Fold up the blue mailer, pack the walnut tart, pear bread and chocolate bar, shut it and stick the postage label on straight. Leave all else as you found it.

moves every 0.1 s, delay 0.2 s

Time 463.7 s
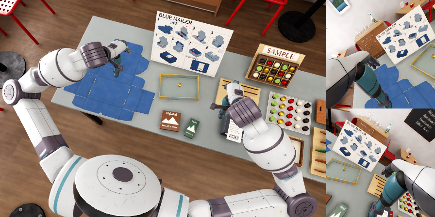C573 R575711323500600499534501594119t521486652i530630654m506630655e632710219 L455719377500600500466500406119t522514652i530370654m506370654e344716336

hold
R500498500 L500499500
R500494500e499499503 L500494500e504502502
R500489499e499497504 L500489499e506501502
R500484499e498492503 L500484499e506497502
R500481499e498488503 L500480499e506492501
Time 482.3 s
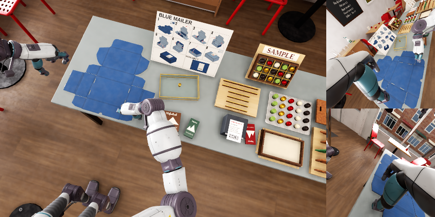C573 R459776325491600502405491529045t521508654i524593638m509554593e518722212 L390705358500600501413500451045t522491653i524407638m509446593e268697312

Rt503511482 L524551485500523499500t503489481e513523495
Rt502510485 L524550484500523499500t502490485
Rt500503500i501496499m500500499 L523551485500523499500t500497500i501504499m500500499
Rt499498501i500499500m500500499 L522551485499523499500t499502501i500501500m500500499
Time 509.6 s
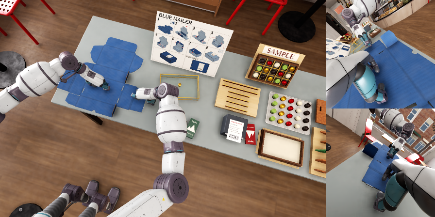C573 R477782349490599504407490534025t524527633i525590635m509554593e511721231 L412782370502600500405502531025t524474633i525410635m509446593e303722311

L507471490501500504500e493487508
L511459484502499503500t500496499i501506499e494485507
L516465471501500503500e498491504
L520477464500500504500e502496502
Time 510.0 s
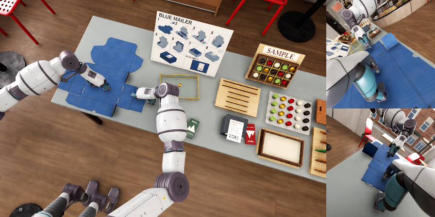C573 R477782350490599504407490535025t524527633i525590635m509554593e512720231 L415774368499600501405498531019t524469633i525414636m509446593e301718314

L523484461500500504500t500498499i501505498m500500499
L525484461500500503500t500503500i500501500m500500501
R501501500501500503500 L525487460500500503500t500500501i500499500
R501499498502500507500 L525491459500500503500t500500501m500500501
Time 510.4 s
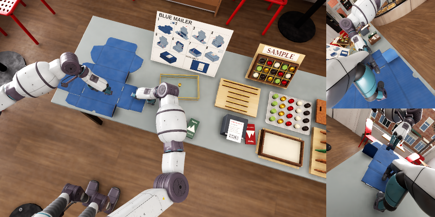C573 R477782350490599504407490534025t524527633i525590635m509554593e512720231 L422764353494600503405493531014t524467633i526418634m509446592e302717315

R501497498504500511500 L526501462500500504500
R502497499504500513500 L528516467500500504500
R502498499504500513500 L522525477
R502498500504501513500 L511526489500500501500
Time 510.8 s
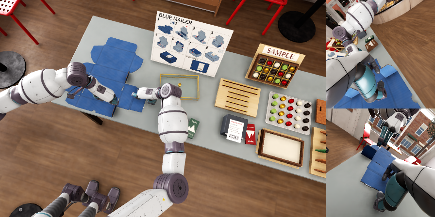C573 R477780350479598508408478534025t524527633i525590635m509554593e510723229 L432761336488599504406488530016t524467634i526416635m509446593e310720314

R502498499504501512500 L501523498
R501497499504500512500 L499523499
R501497499503500510500 L499518500
L498515500
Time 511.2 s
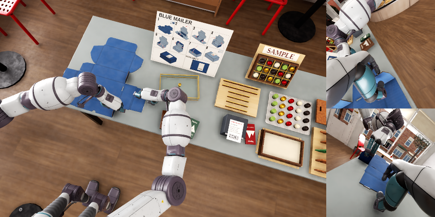C573 R477778350460591515415458532025t524527633i525590635m509554593e508727228 L437771332487599504406487530016t524467634i526416635m509446590e312723312

Lm500499504
Lm500500506
Lm499500508
hold
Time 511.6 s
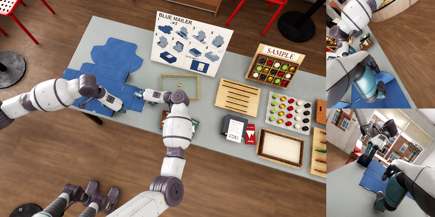C573 R477778349456588516417453532025t524527633i525590635m509554593e507728228 L438772332488599505406487530016t524467634i526416635m509446587e313724312

Lm499500509
R500500501 Lm500500510
hold
Lm500499510
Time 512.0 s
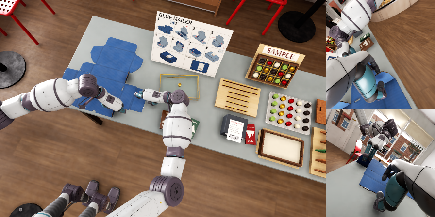C573 R477778349456589516417454532025t524527633i525590635m509554593e507728228 L438772332488599505406487530015t524467634i526416635m508447588e313724312

Lm500498510
Lm500498511
Lm500498511
Lm499497512
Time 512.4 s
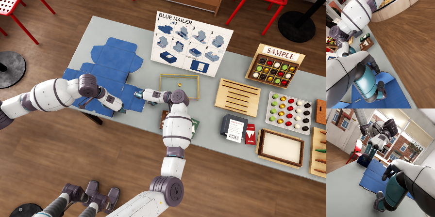C573 R477778349456589516417454532025t524527633i525590635m509554593e507728228 L438771332488599505406487530015t524467634i526416635m509447590e313724312

hold
hold
hold
L495515501
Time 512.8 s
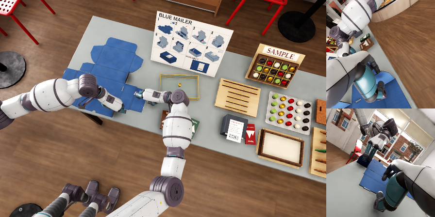C573 R477778349456589516417454532025t524527633i525590635m509554593e507728228 L438771332488599506406487530016t524467634i526416635m508445592e313724312

Lt500498499i500502500m500500505
Lt500495500i500505501m500500502
Lm500500501
Li501505500
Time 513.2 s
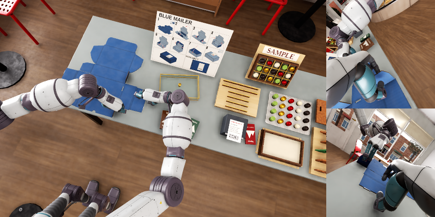C573 R477778349456589516417454532025t524527633i525590635m509554593e507728228 L438771332488599506406487530012t524464633i526419636m508446589e313724312

Li501506500m500500505
Lt500499500i501506500
Lt500498500i501505500
R500501501 Lt500497500i501506500
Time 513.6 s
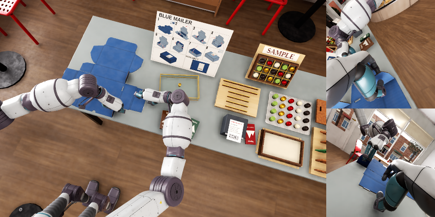C573 R477777349456589516417454532025t524527633i525590635m509554593e507728228 L438772332488599505406487530006t524462634i527425636m508446587e313724312

Lt500496500i501505500
Lt500496500i500505500
Lt500495500i500505500
Lt500495500i500501500
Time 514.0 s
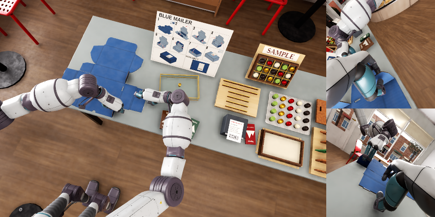C573 R477777349456589516417454532025t524527633i525590635m509554593e507728228 L438772332488599505406487530000t524458634i528431636m509446587e313724312

Lt500495499
Lt500495499
Lt500495499
Lt500500499i500502499
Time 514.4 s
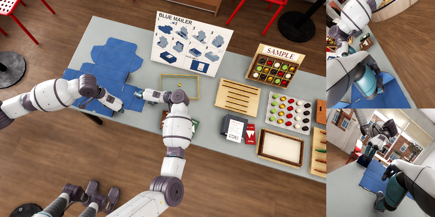C573 R477777349456589516417454532025t524527633i525590635m509554593e507728228 L438772332488599505406487530000t524452634i528432636m509446586e313724312

Lt501495497i501508496m500500504
Lt501489494i502513493m500499501
Lt502486492i503514491m500499498
Lm500500497
Li503514492m500500497
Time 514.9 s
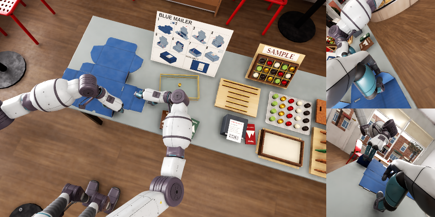C573 R477777349456589516417454532025t524527633i525590635m509554593e507728228 L438772332488599505406487530000t524452633i528434635m509445584e313724312

Lt502485493m500500497
L497508500m500499497
L497502500
L497495500
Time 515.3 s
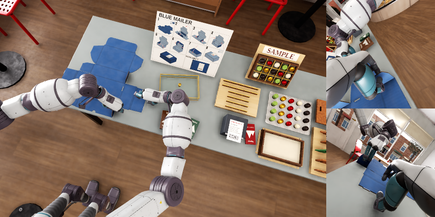C573 R477777349456589516417454532025t524527633i525590635m509554593e507728228 L437772332487599505406487530000t524452632i528434635m509444580e313724312

L498488500
L499485500
L500492500
hold
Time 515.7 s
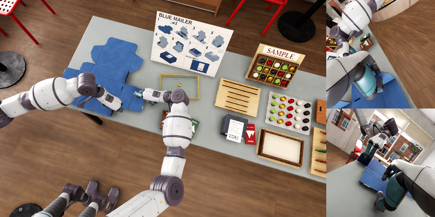C573 R477777350456589516417454532025t524527633i525590635m509554593e507728228 L437768332487599504406486530000t524452633i528434635m509444580e312723313

hold
L500500500
L500499500
L500494499
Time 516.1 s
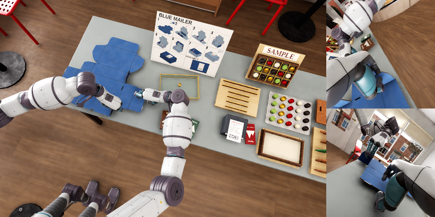C573 R477777350456589516417454532025t524527633i525590635m509554593e507728228 L437768332487599504406486530000t524452633i528434635m509444580e312722313

R498501500 L500491499
R495502501e501499501 L500493500
R491502502 Le499497503
R490502503
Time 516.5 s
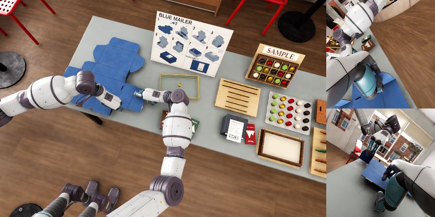C573 R476777350456589516417454532025t524527633i525590635m509554593e507727228 L437765332487599504406486530000t524452633i528434635m509444580e312721314

R489501503
R489501503
R490502502500500499500 L500502499
R493504502498500494500 L500506499
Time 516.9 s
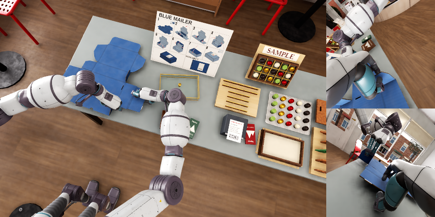C573 R471778352457589516417454532025t524527633i525590635m509554593e506728229 L437765332487599504406486530000t524452633i528434635m509444580e312721314

R496505501496500490500 L500510500
R497505501495500487500 L500512500
R497506500495500487500 L500511500
R497506501496500487500 L500511499
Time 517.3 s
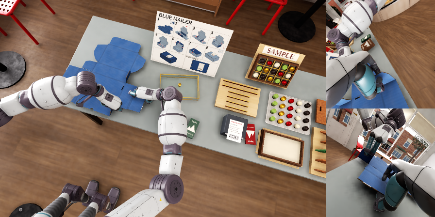C573 R470780352468594511412466534025t524526633i525590635m509554593e508726230 L437768332487599504406486530000t524452633i528434635m509444580e312722313

R498505500496500489500 L500509500
R499503500498500493500 L500506500
hold
hold
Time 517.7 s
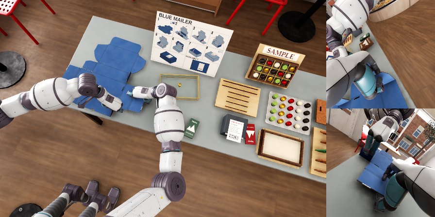C573 R469781352482598506408481535026t524526633i525590635m509554593e509723232 L437771332487599504406486530000t524452633i528434636m509444580e312723312

Ri500500501
hold
hold
R499501499
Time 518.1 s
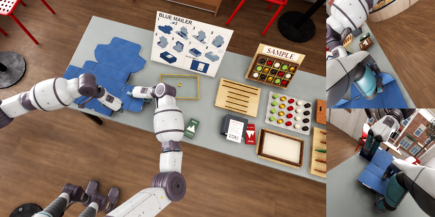C573 R470782352482598506408481535026t524526633i525590635m509554593e509723232 L437771332487599504406486530000t524452633i528434636m509444580e312723312

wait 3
Lt502491495i502509494m500500499
Lt500498499i500502499m500500499
Lt500501500i500499500m500500501
Lm500500501
Lt500501500i500499500
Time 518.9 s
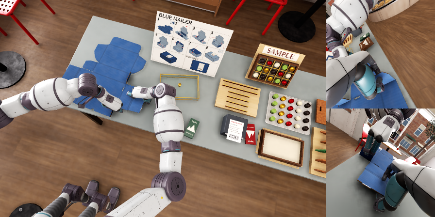C573 R469782352482598506408481535026t524526633i525590635m509554593e509724232 L437771332487599504406486530000t524454633i527432636m509444580e312723312

Lt500501500i500499500
Lt500504500i499496500
Rt501500501 Lt500509500i499490499m500501505
Ri500500499 Lt500511501i498488499m500500507
Rt501500500 Lt500511501i499489500m500500507
Lt500510500i499490500m500500507
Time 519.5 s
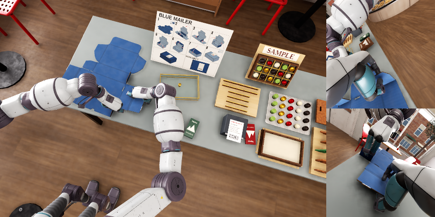C573 R469782352482598506408481535026t525526634i525590635m509554593e509724232 L437771332487599504406486530006t524461633i526424635m509445584e312723312

Lt501509499i499490500m500500503
Ri500500501 Lt500507500m500500504
Lt500504500m500500504
Rt499500500 Lm500500505
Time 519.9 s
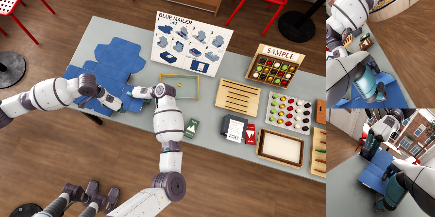C573 R469782352482598506408481535026t525526634i525590635m509554593e509724232 L437771332487599504406486530024t524472633i525411635m509445589e312723312

Lm500500505
Lm499501505
R500500500
Rt500500499 L498498501
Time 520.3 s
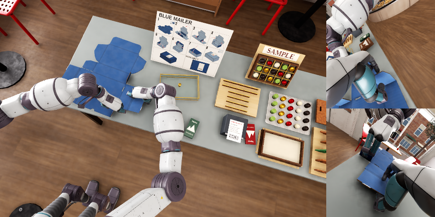C573 R469782352482598506408481535026t524526634i525590635m509554593e509724231 L437771332487599504406486530026t524474633i525410635m509446594e312723312

L497485502m500500502
L494473508
L486473523499501498500m501500498
L475486536498502497500m500499497
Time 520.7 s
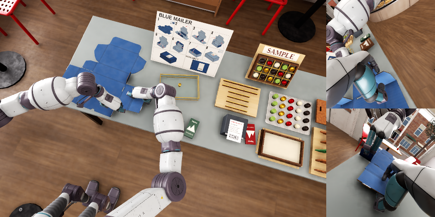C573 R469782352482598506408481535026t524526633i525590635m509554593e509724231 L435763334487599505406487530025t524474633i525410635m508446596e311721314

Ri500500499 L469500544498502496500
L467508544498502496500
L467512542499502496500m500500499
L468514541499502496500
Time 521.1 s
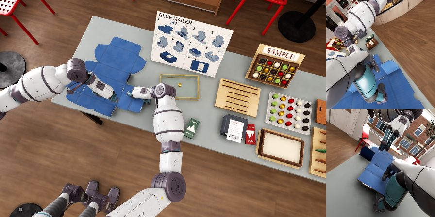C573 R469782352482598506408481535026t524526633i525590635m509554593e509724231 L425763350492600502406492533026t524474633i525410635m508445593e304718315

Rt500500501i500500501 L469519540499501496500
L473526537499501496500e496500498
L480537530499502496500e504504497
L488539523500502497500e510508497
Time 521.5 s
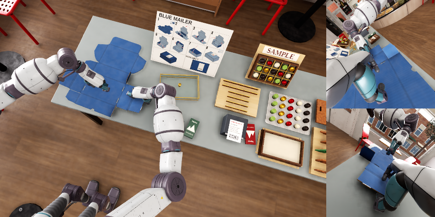C573 R469782352482598506408481535026t524526634i525590635m509554593e509723231 L412772368500600500407500536026t524474633i525410635m508445593e300718314

L495532511e509509497
L500519503
L501509500501500500500
L500510499
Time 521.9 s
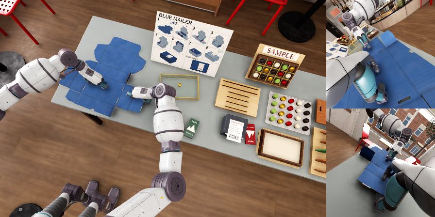C573 R469782352482598506408481535026t524526634i525590635m509554593e509723231 L410783373502600499407502537026t524474633i525411634m508445593e304720313

Rt500501499 L500511499t500500501
hold
Li499499502
hold
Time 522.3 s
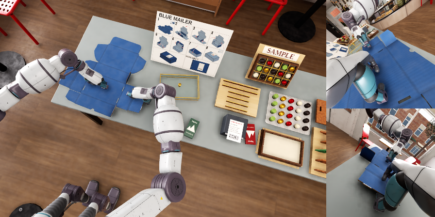C573 R469782351482598506408481535025t524526633i525590635m509554593e509723231 L410783373502600500407502537025t524474632i525410634m508445593e304720313

hold
R501498502500502500500 L500510499t500500502i499499503
R500494502500503500500
R499489501500503500500
R497484501500502501500e508494497
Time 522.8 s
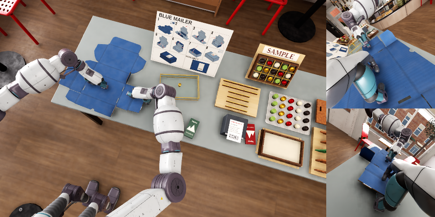C573 R469781351482598507409481537025t524527633i525590635m509554593e509724231 L410783373502600500407502538025t524474633i525410634m508445593e304720313

R495481502501502503500t500499500
R492478502502502505500 Li499498503
R490478503502503507500
R487477504503503507500 Lt500500502
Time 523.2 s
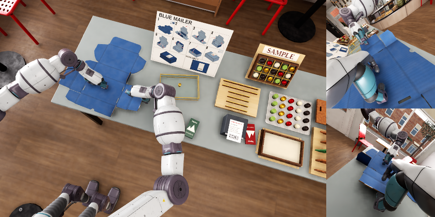C573 R466772351478597509411476540026t524526633i525590635m509554593e512722229 L410782373502600500407502538025t524474633i525411635m508445593e304721313

R483477506503502506500
R479478507502502505500t500501500
R475480508502502505500 Li499497502
R473483509503502506500
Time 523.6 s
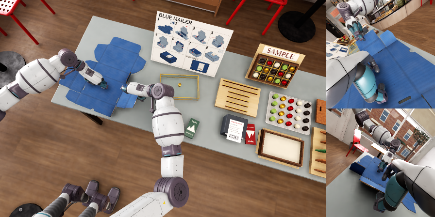C573 R460763353471595514415468541026t524526633i525590635m509554593e511723227 L410782373502600500407502538025t524474633i525411635m508445593e304721313

R472488511504502508500
R474494512504501509500 Li499497502
R477501511504500509500e486512503
R481508509504500509500 Lt500501501i499496502
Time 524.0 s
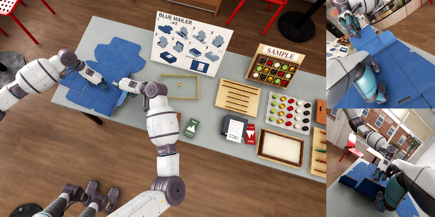C573 R447757358461590520420456541026t524526633i525590635m509554593e507727229 L410782373502600500407502538025t524473633i525410635m508445593e304721313

R489515506504500508500
R495522503503500507500 Li499496503
R499528501m500500504
R499533501
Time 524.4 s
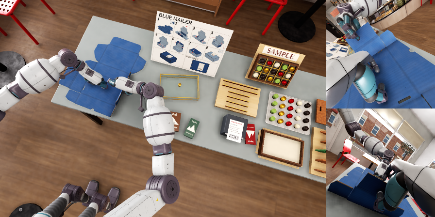C573 R443759360453585524424447539026t524526633i525590635m509555587e502732229 L410782373502600500407502538025t524473633i525410635m508445593e304720313

R501526502499500499500m500500503
R502522501498500497500
R501516501499500496500m500499501
R501507501499500497500
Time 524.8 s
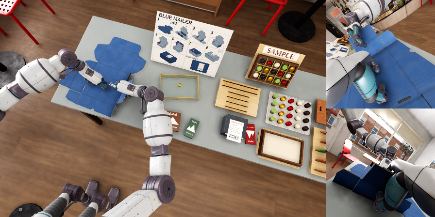C573 R443771359454586523424449539026t524526633i525590635m509555593e499735229 L410782373503600500407503538025t524473633i525410635m508445593e304720313

R504496500498500496500
R507489499497500495500 Li499495503
R511486498495501490500
R514490496493500486500e522475506 Lt500502501
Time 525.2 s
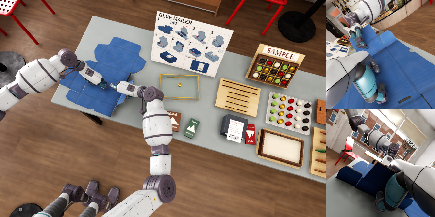C573 R445769359460589520421455541025t524526633i525590635m509554593e501733229 L410782373503600499407503538025t524473633i525410635m508445593e304720313

R515497496492500484500e520474509
R515502497492500485500
R509503498495500491500
hold
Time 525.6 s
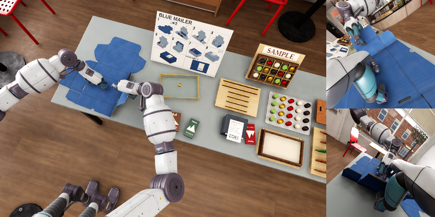C573 R452767356479597510414477545025t524526633i525590635m509554593e509724232 L410782373503600499407503538025t524474633i525410635m508445593e304720313

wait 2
Li499494503
hold
R501502503 Lt500502502i498494503
R501502504
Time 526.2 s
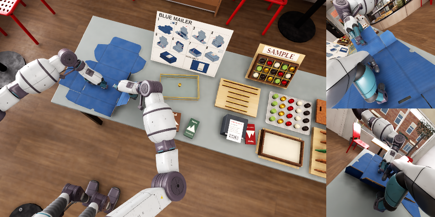C573 R452767356480598510413478545025t524526633i525590635m509554593e509723232 L410782373503600499407503538025t524474633i525410635m508445593e304720313

hold
hold
R506498499502500505500i500499500
R512494496505500511500i500495500 Li498493503
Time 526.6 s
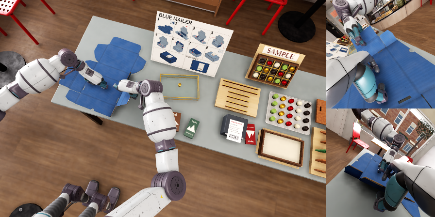C573 R452768356480598510413478545025t524526633i525590635m509554593e509723233 L410782373503600500407503538025t524474633i525410635m508445593e304720313

R516493495507500514500
R516493495507500514500i500498500
R516493495506500514500t501505499i501497498m500500499
R516493495506500514500t501511498i501493497m500500496
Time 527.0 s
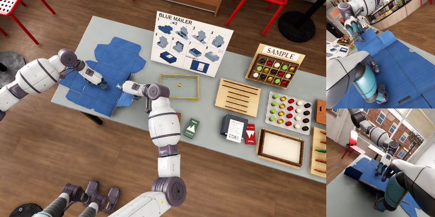C573 R457763354462590519420457541023t524526633i525586635m509554593e509727226 L410782373503600500407503538025t524473633i525410635m508445593e304720313

R516493496507500514500t500503500i500498500m500501500
R515494496506500513500t500502501m500500501
R510498498504500508500t500501500i500498500m500500501
Rt500506498i501493498m500500496
